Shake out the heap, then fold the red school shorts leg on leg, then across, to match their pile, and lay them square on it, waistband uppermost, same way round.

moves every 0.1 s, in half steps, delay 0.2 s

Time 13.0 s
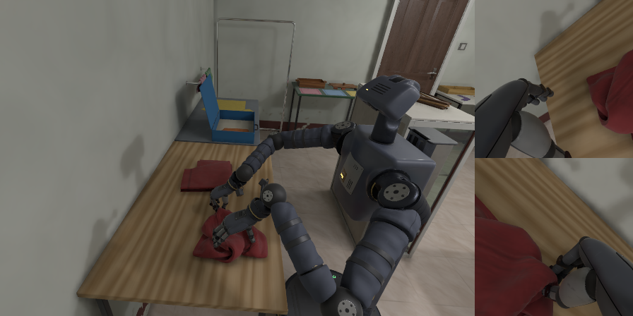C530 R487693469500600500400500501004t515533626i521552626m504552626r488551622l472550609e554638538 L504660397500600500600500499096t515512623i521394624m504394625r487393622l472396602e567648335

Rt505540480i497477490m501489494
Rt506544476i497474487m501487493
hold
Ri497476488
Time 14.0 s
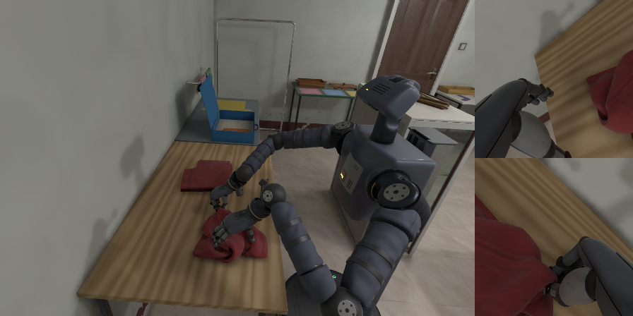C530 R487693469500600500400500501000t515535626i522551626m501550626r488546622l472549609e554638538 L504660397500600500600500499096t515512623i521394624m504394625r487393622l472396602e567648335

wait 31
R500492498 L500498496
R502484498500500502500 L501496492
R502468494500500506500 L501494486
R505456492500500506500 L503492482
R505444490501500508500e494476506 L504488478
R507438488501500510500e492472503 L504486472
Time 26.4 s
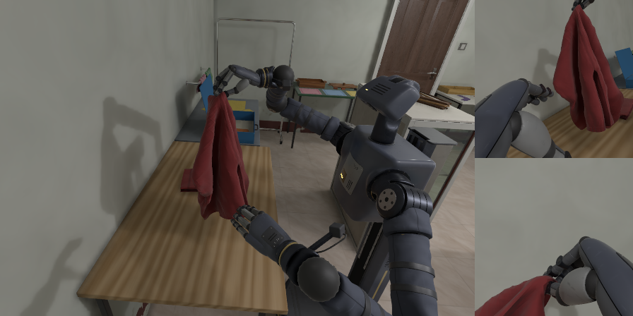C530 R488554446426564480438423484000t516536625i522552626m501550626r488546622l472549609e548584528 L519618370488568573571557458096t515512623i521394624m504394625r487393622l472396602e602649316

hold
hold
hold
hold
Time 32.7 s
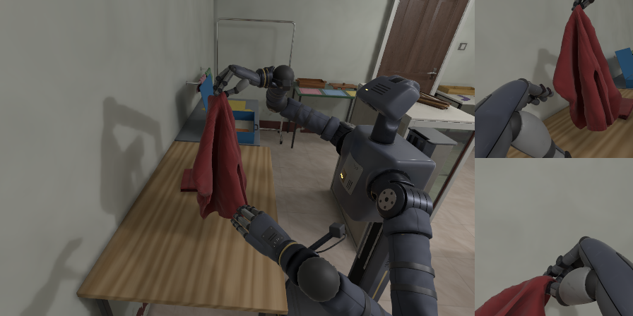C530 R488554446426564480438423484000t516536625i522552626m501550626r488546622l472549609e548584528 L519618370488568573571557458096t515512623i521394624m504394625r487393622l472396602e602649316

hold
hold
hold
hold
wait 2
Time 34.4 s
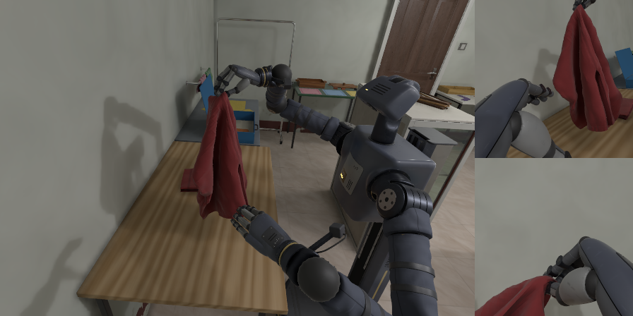C530 R489554446429564471441423476000t516536625i522552626m501550626r488546622l472549609e549588533 L519618370488568573571557458096t515512623i521394624m504394625r487393622l472396602e602649316

R508500505502478498500 L500498500
R508500505502476500500e508510521
R508500505500476500500e508510521
R508500505500476500500
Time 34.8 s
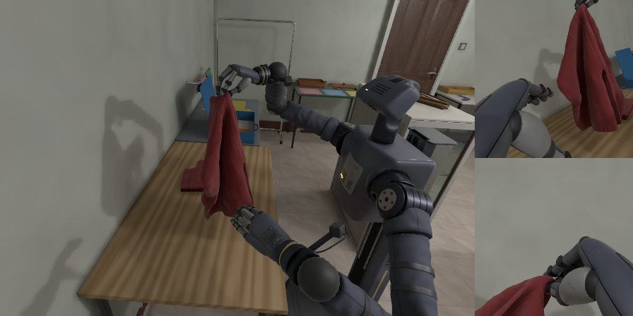C530 R491554446435565460445424465000t516536625i522552626m501550626r488546622l472549609e550591538 L519617370488568573571557458096t515512623i521394624m504394625r487393622l472396602e602649316

R508502503500476498500
R508502503502476498500
R506500502502478500500
R508498505500478500500
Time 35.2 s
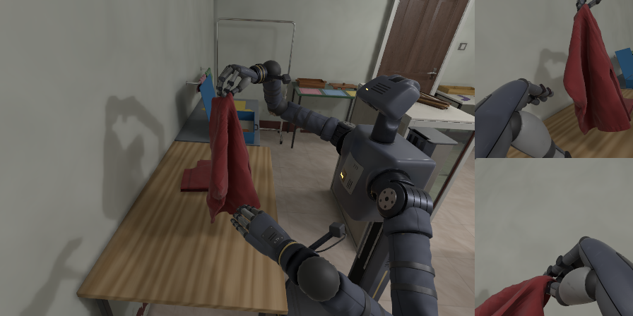C530 R493555446444566449452424455000t516536625i522552626m501550626r488546622l472549609e551594541 L519617370488568573571557458096t515512623i521394624m504394625r487393622l472396602e602649316

R508500505500476500500
R508500505500476500500
R508500501502476498500
R508500501502476498500
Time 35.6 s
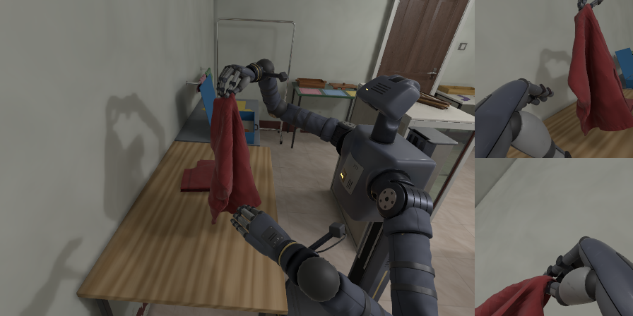C530 R494555447453566441461425447000t517536625i522552626m501550626r488546622l472549609e551597541 L519617370488568573571557458096t515512623i521394624m504394625r487393622l472396602e602649316

R506500502500476498500
R506500502500476500500
R508500503502478500500
R508500503502478498500
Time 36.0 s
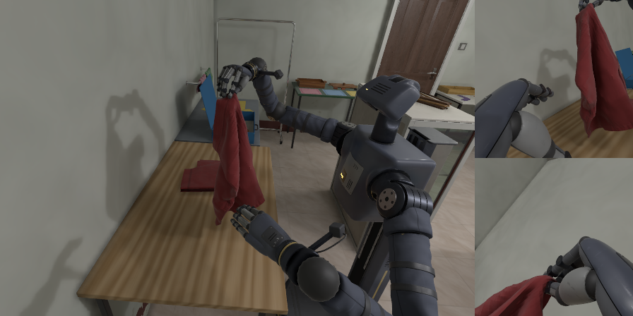C530 R496555447465566434470425441000t517536625i522552626m502550626r488546622l472549609e549600538 L519617370488568573571557458096t515512623i521394624m504394625r487393622l472396602e602649316

R508502503502476498500 L502500500
R506500502502476500500
R506500500500476500500
R506500500500478498500
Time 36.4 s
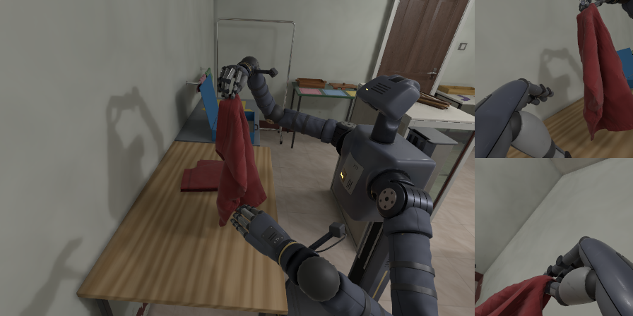C530 R498556447476567430481426435000t517536625i522552626m502549626r488546622l472549609e546602534 L519618370488568573571557458096t515512623i521394624m504394625r487393622l472396602e602649316

R506500500502478498500
R508500503502476500500
R508500503502476500500
R506500502502476498500
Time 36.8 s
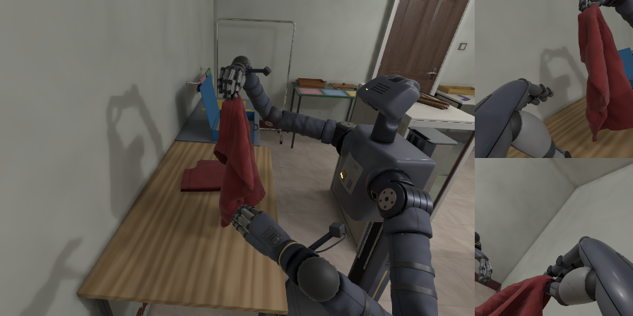C530 R500556447489568428492427432000t517536625i522552626m502549626r488546622l472549609e544602529 L519618370488568573571557458096t515512623i521394624m504394625r487393622l472396602e602649316

R506500500502476498500
R508500501502478500500
R508500501502478500500
R506500500502476498500
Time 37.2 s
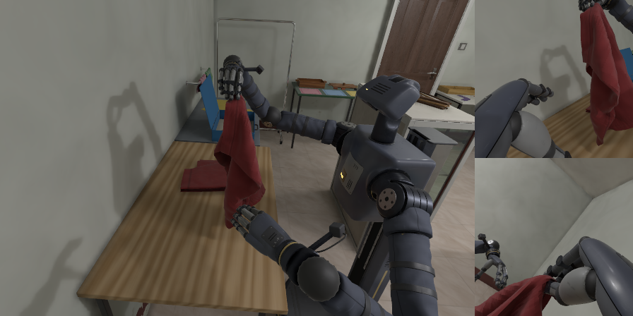C530 R501557448503569428506428431000t517536625i522552626m502549625r488546622l472549609e542600523 L519618370488568573571557458096t515512623i521394624m504394625r487393622l472396602e602649316

R506500500500476498500
R506498500502478498500
R506500500502478500500
R508500501502476500500
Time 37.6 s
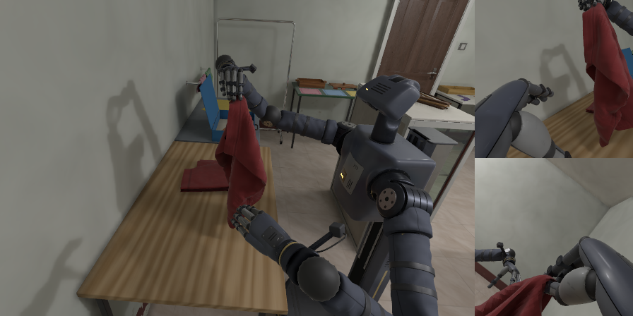C530 R503557448515569429515428433000t517537625i522552626m502549625r488546622l472549609e541596516 L519618370488568573571557458096t515512623i521394624m504394625r487393622l472396602e602649316

R508500501502476500500
R508500501502476498500
R506500498502478498500
R506500498502478500500
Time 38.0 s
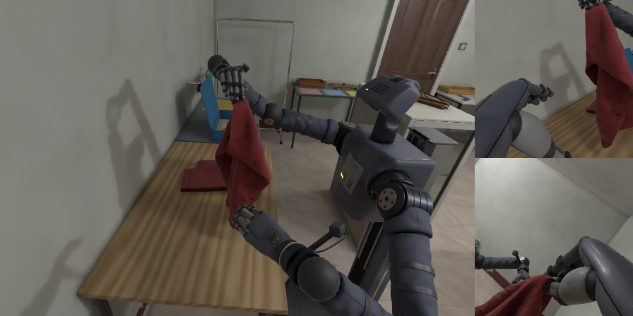C530 R505557448527570434527428436000t518537625i522552626m502549625r488546622l472549609e540590508 L519618370488568573571557458096t515512623i521394624m504394625r487393622l472396602e602649316

R508502497502478498500e518440453
R508500499502482500500e523440456
Re518460471
hold
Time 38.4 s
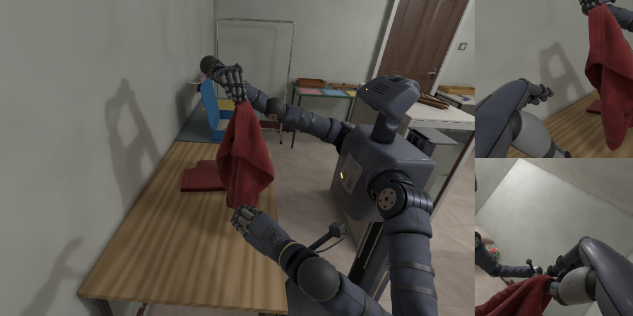C530 R506558448538570440536429440000t518537625i522552626m502548625r488546622l472549609e543578498 L519618370488568573571557458096t515512623i521394624m504394625r487393622l472396602e602649316

R500500504
R502500504
R506500500502496500500e503500508
R506502502e506492500
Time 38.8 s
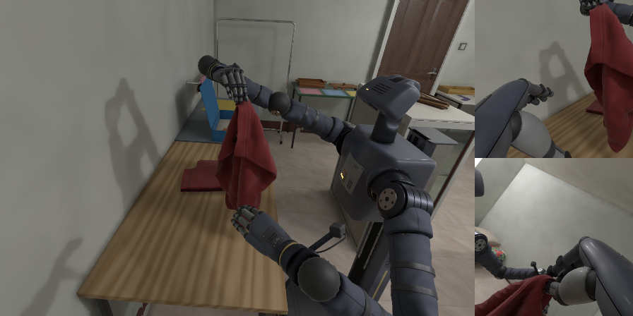C530 R506558448538571440538429441000t518537625i522552626m502548625r488546622l472549609e544577497 L519618370488568573571557458096t515512623i521394624m504394625r487393622l472396602e602649316

R504498502500498500500e506494496
Re502502500
Re502502498
R500500500e502502500
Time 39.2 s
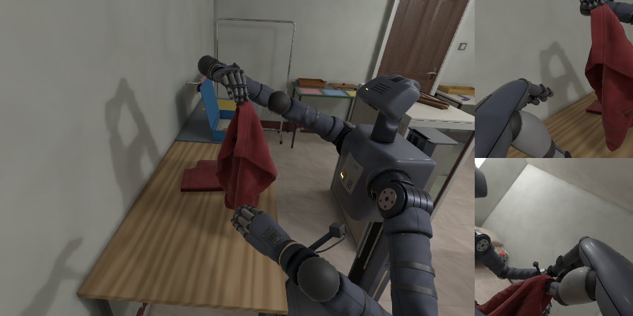C530 R507558449539571441539429441000t518537625i522552626m502548625r488546622l472549609e545575497 L519618370488568573571557458096t515512623i521394624m504394625r487393622l472396602e602649316

Re502500500
Re502500500
Re502500500
Re502500500
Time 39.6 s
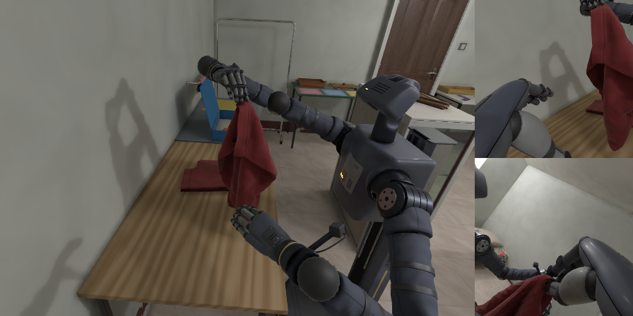C530 R507558448539571441539429441000t518537625i522552626m502548625r488546622l472549609e544576497 L519618370488568573571557458096t515512623i521394624m504394625r487393622l472396602e602649316

Re502500500
Re502500500
hold
hold
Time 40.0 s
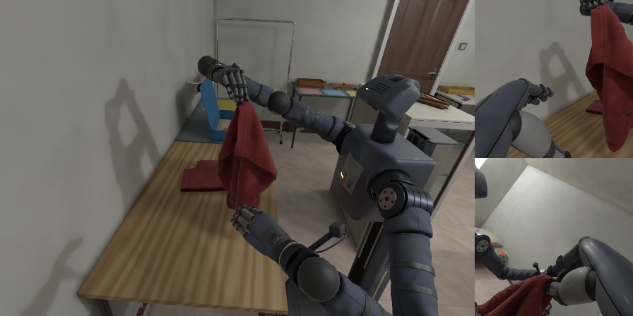C530 R507558448539571441539429441000t518537625i522552626m502548625r488546622l472549609e544576497 L519618370488568573571557458096t515512623i521394624m504394625r487393622l472396602e602649316

E498490
E493465
E487437
E483418
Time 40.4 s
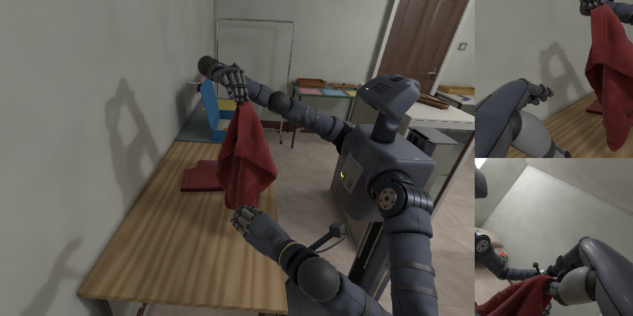C530 R507558448539571441539429441000t518537625i522552626m502548625r488546622l472549609e544576497 L519618370488568573571557458096t515512623i521394624m504394625r487393622l472396602e602649316

E483421
E488444
hold
hold
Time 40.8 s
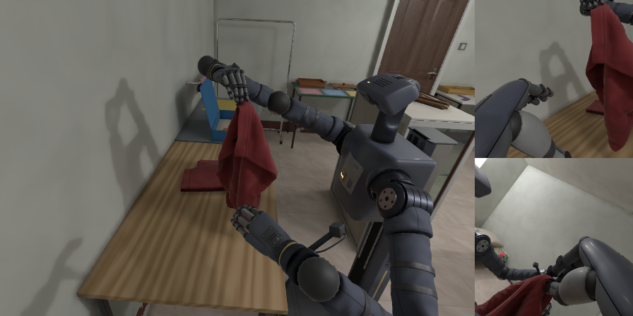C530 R507558448539571441539429441000t518537625i522552626m502548625r488546622l472549609e544576497 L519618370488568573571557458096t515512623i521394624m504394625r487393622l472396602e602649316

hold
hold
hold
hold
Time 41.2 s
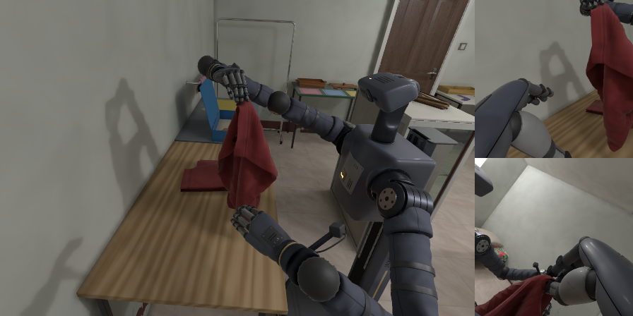C530 R507558448539571441539429441000t518537625i522552626m502548625r488546622l472549609e544576497 L519618370488568573571557458096t515512623i521394624m504394625r487393622l472396602e602649316

hold
hold
hold
hold
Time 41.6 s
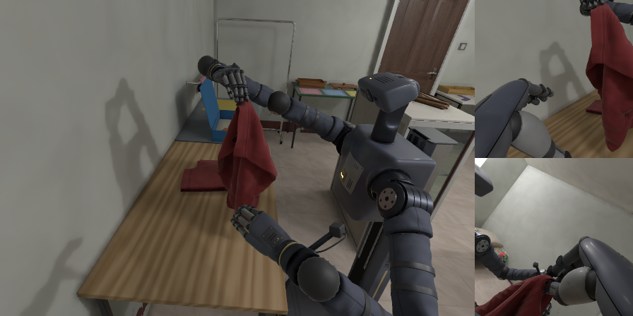C530 R507558448539571441539429441000t518537625i522552626m502548625r488546622l472549609e544576497 L519618370488568573571557458096t515512623i521394624m504394625r487393622l472396602e602649316

hold
hold
hold
hold
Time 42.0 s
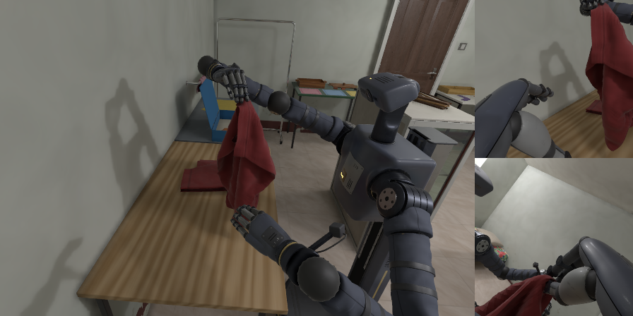C530 R507558448539571441539429441000t518537625i522552626m502548625r488546622l472549609e544576497 L519618370488568573571557458096t515512623i521394624m504394625r487393622l472396602e602649316

hold
hold
hold
hold
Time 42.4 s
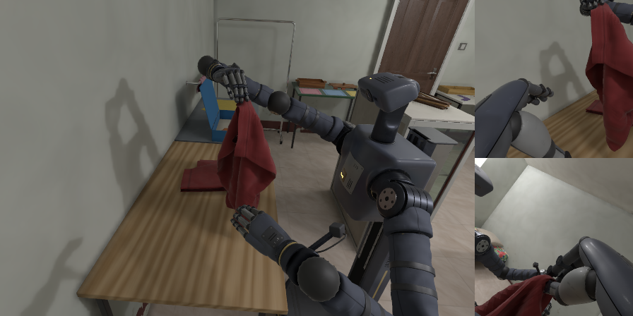C530 R507558448539571441539429441000t518537625i522552626m502548625r488546622l472549609e544576497 L519618370488568573571557458096t515512623i521394624m504394625r487393622l472396602e602649316

hold
hold
hold
hold
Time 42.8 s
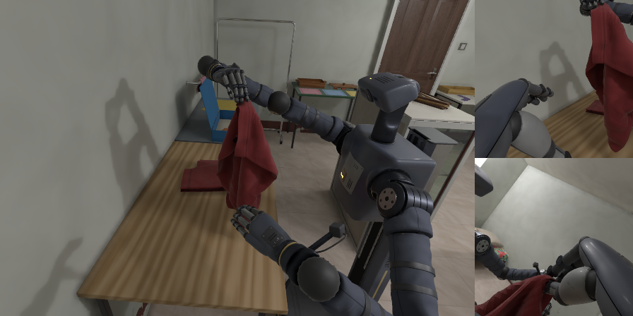C530 R507558448539571441539429441000t518537625i522552626m502548625r488546622l472549609e544576497 L519618370488568573571557458096t515512623i521394624m504394625r487393622l472396602e602649316

hold
hold
hold
hold
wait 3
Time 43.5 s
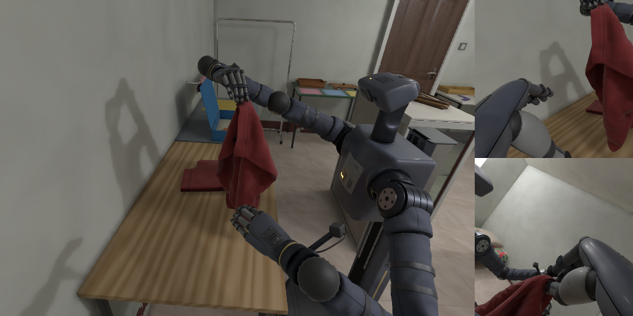C530 R507558448539571441539429441000t518537625i522552626m502548625r488546622l472549609e544576497 L519618370488568573571557458096t515512623i521394624m504394625r487393622l472396602e602649316

hold
hold
hold
hold
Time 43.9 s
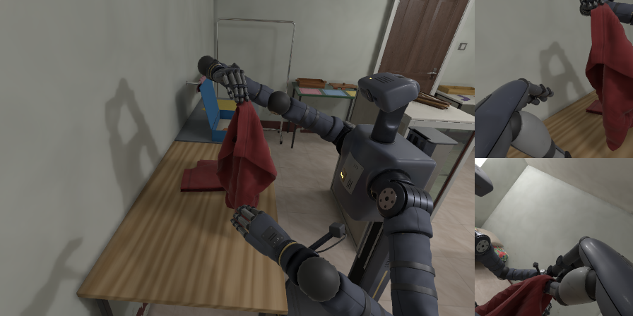C530 R507558448539571441539429441000t518537625i522552626m502548625r488546622l472549609e544576497 L519618370488568573571557458096t515512623i521394624m504394625r487393622l472396602e602649316

hold
hold
hold
hold
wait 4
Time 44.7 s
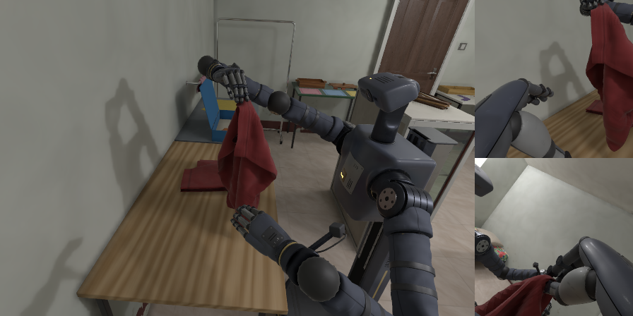C530 R507558448539571441539429441000t518537625i522552626m502548625r488546622l472549609e544576497 L519618370488568573571557458096t515512623i521394624m504394625r487393622l472396602e602649316

hold
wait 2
R502498498 L498498500502502498500t500495501i500504501m500505500r500505500l500503502
R502498496500498500500 L494498500502502496500t500489501i500512501m500512500r500512500l500509505
R506498492 L490496500504504492500t500489501i500512501m500512500r500512500
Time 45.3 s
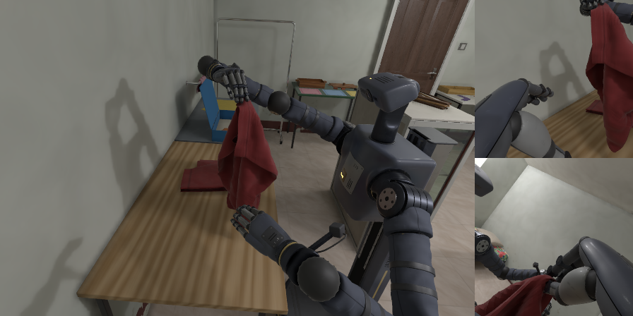C530 R507558448539571441539429441000t518537625i522552626m502548625r488546622l472549609e544576497 L519617370489567573571557458096t515511623i521395625m504395625r488394622l472396602e601649316

R508498490500496500500 L486492500506506488500t500487500i500512500m500512500r500512500l501509504
R510498490500496498500 L480490502506508484500t500488500i500511500m500512500r500512500l501510503
R512498486500496500500 L478490502506510482500t500496500i500502500m500501500r500506500l500506502
R512500486500496500500 L478490502506510484500t500482500i500509500m500506500r500506500l500507501
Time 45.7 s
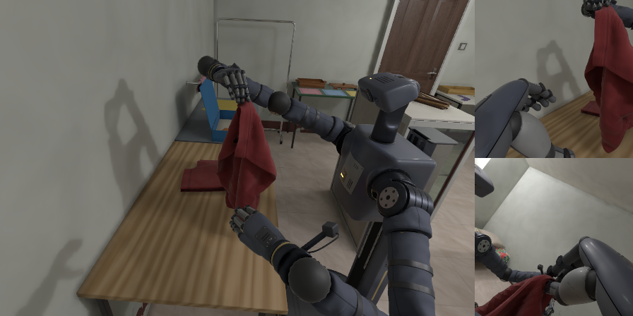C530 R509558446541571442540429442000t518537625i522552626m502548625r488546622l472549609e544576497 L516616370498565576574552457069t515495624i521411626m504410625r488410622l473408608e596646316

R512498484500494500500e496514496 L478488504508510484500t500498500i500500499m500501500l500503500
R514498484e494514494 L480488504508510482500t501484499i500509500m500506500r500503500
R512498484500496500500 L482490504508508482500t500504500i500501500m500503500
R512498486500496500500 L482490506506508482500i500501500
